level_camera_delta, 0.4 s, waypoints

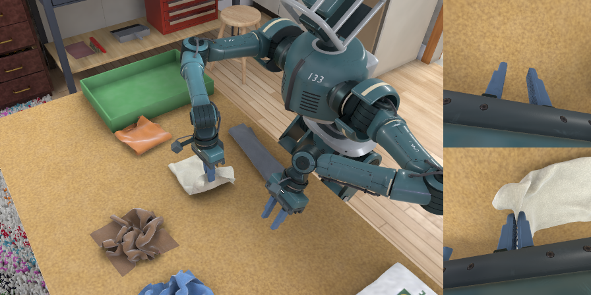R -28 897 824, 7 99 -11, -51 13 85, 4. L 138 910 678, -36 91 -20, -50 -1 86, 32. Base. Camera 999, 0 69 73, 100 -1 0

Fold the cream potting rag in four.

R470485549480500487502 L500500500500500500500 B500500500
